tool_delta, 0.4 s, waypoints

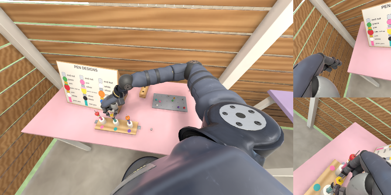R -193 488 263, -1 98 -20, -100 -2 -7, 5, tips 15 33 125, 16 61 126, 7 44 65, -10 42 57, -22 41 52. L -514 183 53, 0 100 0, 56 0 -83, 96, tips 15 12 123, 21 -106 124, 4 -106 125, -13 -107 122, -28 -104 102. Base. Head -34 52. Camera 625, 0 79 62, 100 0 0

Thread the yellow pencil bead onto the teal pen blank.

R500500500501500500507t500494500i500505500m500500501r501499501l500500500 L500500500 B500500501
